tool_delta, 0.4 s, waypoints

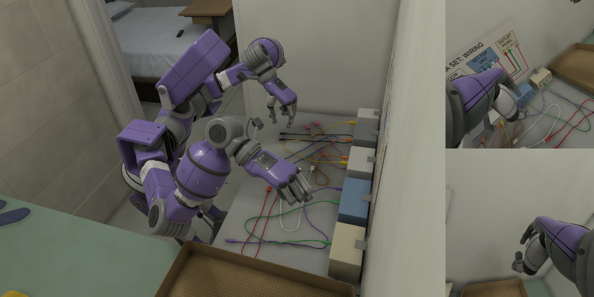R 84 568 504, 40 89 -23, 55 -43 -72, 10, tips 17 29 107, 18 65 108, 7 43 74, -10 41 66. L 95 638 903, -7 99 -10, -79 1 61, 21, tips 15 -22 124, 15 -71 125, 6 -43 74, -10 -40 66. Base. Camera 1015, -9 62 78, 99 15 0

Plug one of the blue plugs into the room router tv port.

R500500499500500500501t500499500i500501500m500500500r500500499 L436531628495512526499t500500500i500500500m500501500r500500500
